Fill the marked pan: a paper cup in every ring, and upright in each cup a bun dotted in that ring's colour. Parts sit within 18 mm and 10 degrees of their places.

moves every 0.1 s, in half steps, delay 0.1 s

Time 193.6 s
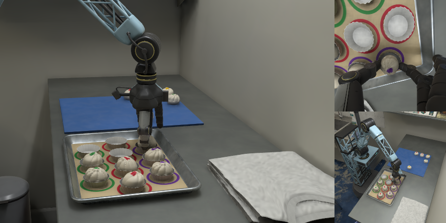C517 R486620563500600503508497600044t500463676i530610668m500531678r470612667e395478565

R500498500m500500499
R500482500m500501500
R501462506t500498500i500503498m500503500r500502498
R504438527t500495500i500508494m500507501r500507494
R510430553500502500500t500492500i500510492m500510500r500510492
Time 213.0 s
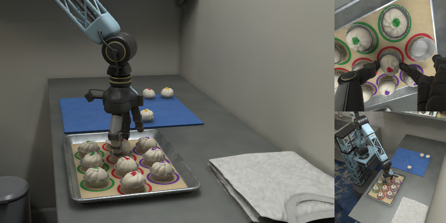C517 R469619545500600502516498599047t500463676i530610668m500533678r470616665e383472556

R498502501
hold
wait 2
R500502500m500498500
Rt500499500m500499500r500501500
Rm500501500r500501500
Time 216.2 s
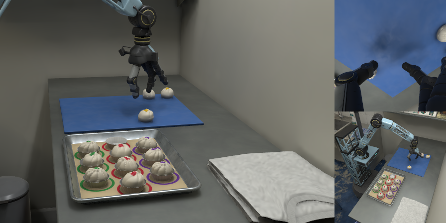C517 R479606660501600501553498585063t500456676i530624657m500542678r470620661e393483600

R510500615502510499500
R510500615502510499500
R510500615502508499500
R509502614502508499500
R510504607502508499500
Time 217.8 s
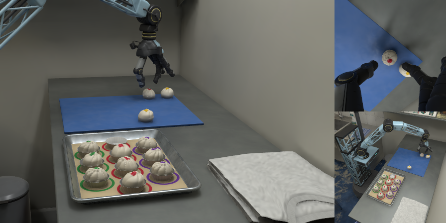C517 R482610705501600502564498577063t500456676i530624657m500542678r470620661e403503627

R499544498t500502500m500498500
R499542498t500501500
R500534500t500503500i500496504m500495499r500502498
R500522500i500501500m500498500r500505496
R500514500t500503500i500499501m500496500r500504497
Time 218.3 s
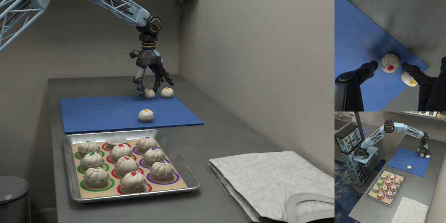C517 R482620705501600502564498577058t500457676i530623658m500539678r470619662e405506628

Rt500501500i500501499m500500501r500505495
Rt500501500i500502498
Rt500502500i500503497m500498500
Rt500505500m500494500
Rt500508500m500491499
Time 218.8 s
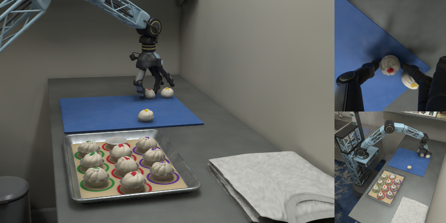C517 R482621705501600502564498577054t500459676i530622660m500537678r470624657e405506629

Rt500511500m500494500
Rt500501500m500497499r500500501
Rt500501499i500501499m500495498r500496503
Rt500500499i500499501m500494498r500494505
R499490498t500503499i500498502m500493499r500493506
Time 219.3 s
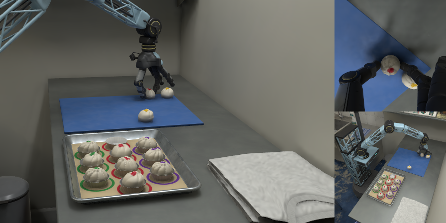C517 R482621705501600502564498577047t500462676i530619662m500533678r470621660e405506629

R499478498t500504499i500498501r500495504
R500456500i500498501r500494505
R500440500i500498501m500495499r500493505
R500438500i500495504
R499450498
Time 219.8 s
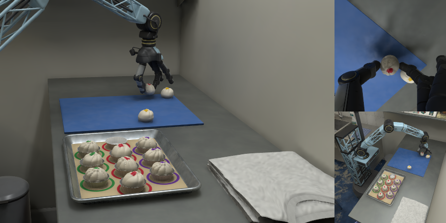C517 R482612705501600502564498577046t500463676i530616664m500532678r470613666e403503627

R500472500i500495503
Ri500499501
Ri500499500
hold
hold
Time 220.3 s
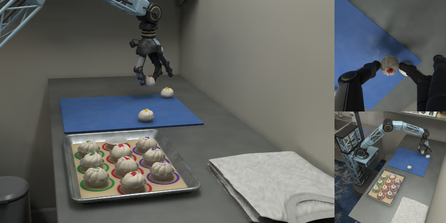C517 R482607705501600502564498577045t500463676i530611668m500532678r470611667e402502626

R496498482
R494500461
R489498427
R487498404
R483498388
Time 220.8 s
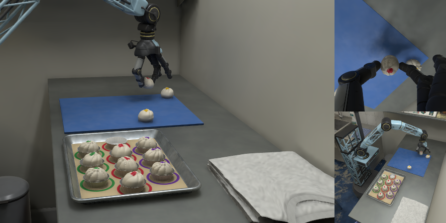C517 R480607693501600502564498577045t500463676i530611667m500532678r470611667e399495618

R482498382
R482500382
R482500382
R482500382
R482500382
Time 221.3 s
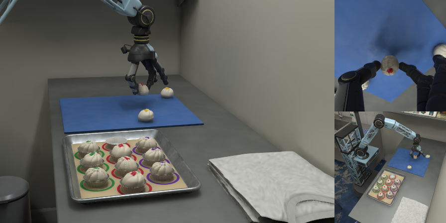C517 R476607663502600502563497577045t500463676i530611667m500532678r470611667e392482602

R482498382
R482498382
R482498382
R482500382
R482500382
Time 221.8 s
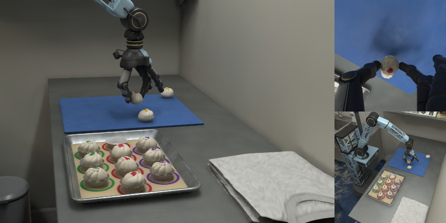C517 R471607633501600503563497577045t500463676i530611667m500531678r470611667e384474587

R482500382
R482498382
R484498381497500499500
R482500382
R482500382
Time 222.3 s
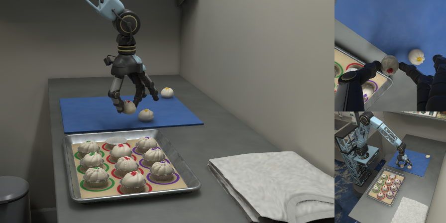C517 R467607600502600502563497577044t500463676i530611667m500531678r470611667e375469576

R482498382
R483500384
R484506394
R486516407
R489530427
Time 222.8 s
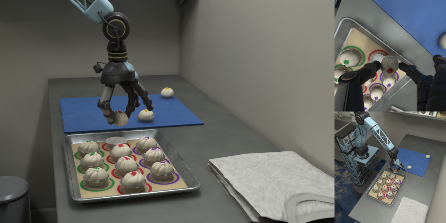C517 R463608576502600502563497577044t500463676i530611667m500531678r470611667e371467569

R492542448
R498546472
R499544489
R500532500
R500522500
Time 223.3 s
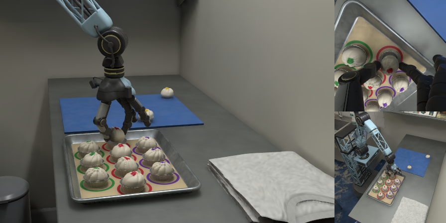C517 R462619569501600502563498577044t500463676i530611667m500531678r470611667e377469567

R500508500
hold
hold
R500500500m500497500
R500502500t500501500m500499500
Rt500499500m500501500
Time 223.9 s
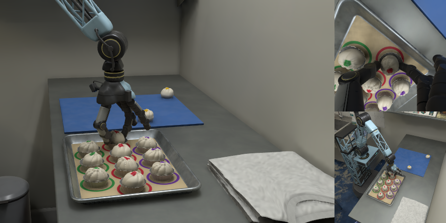C517 R462620569502600502563498577044t500464676i530611667m500531678r470611667e378470567

R500496500t500499500m500500499
R500482500
R499464503t500499500m500501500
R497438512t500496500i500503498m500505500r500503498
R498418528t500498500i500508494m500504500r500508494
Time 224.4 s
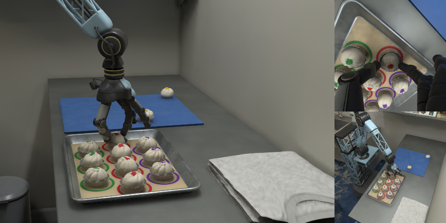C517 R462615569502600502563498577046t500462676i530611667m500532678r470611667e373468567

R496416551t500495500i500510493m500506500r500510492
R494428574t500493500i500509493m500508500r500509493
R493444590499500503500t500490500i500506495m500510500r500506495
R493456599t500488500i500504497m500511500r500504497
R495470603499500503500t500487500m500512500
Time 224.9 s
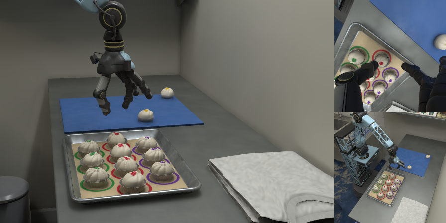C517 R461597585501600501563498577066t500454676i530623658m500543678r470623658e363465571

R494478605t500487500m500512500
R493486599t500487500m500512500
R493490590501500502500t500488500m500512500
R495496567t500488500m500511500
R498498546t500487500m500511500
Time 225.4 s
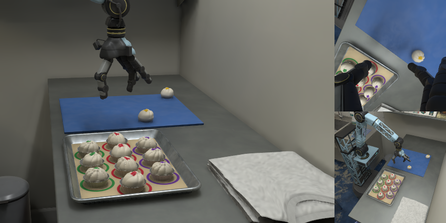C517 R459593610500600500564500577102t500436676i530625657m500561678r470624657e364466576

R499498521500500500500t500487500m500511500
Rt500488500m500512500
R500500500t500490500m500512500
Rt500491501m500511500
Rt500490501m500511500
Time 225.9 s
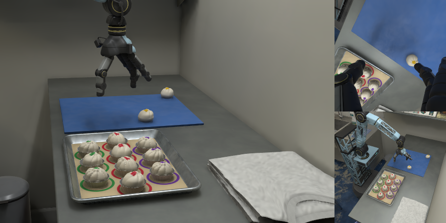C517 R459592614500600500564500577138t500419676i530625657m500580678r470624657e365466576

Rt500490500m500509500
Rt500493499
hold
hold
hold
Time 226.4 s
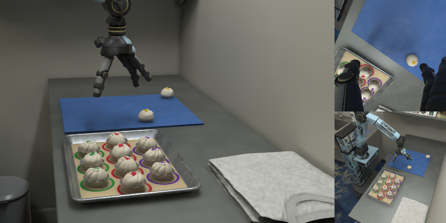C517 R459592614500600500564500577152t500408676i530625657m500591678r470624657e365466576

hold
hold
hold
hold
hold
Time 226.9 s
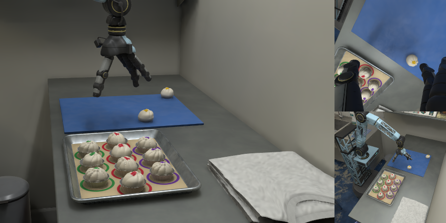C517 R459592614500600500564500577152t500407676i530625657m500591678r470624657e365466576

hold
hold
hold
hold
hold
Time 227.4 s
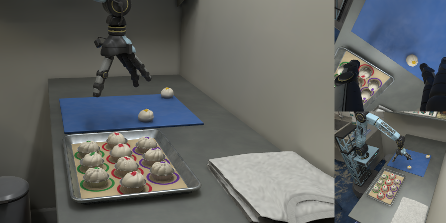C517 R459592614500600500564500577152t500407676i530625657m500591678r470624657e365466576

done
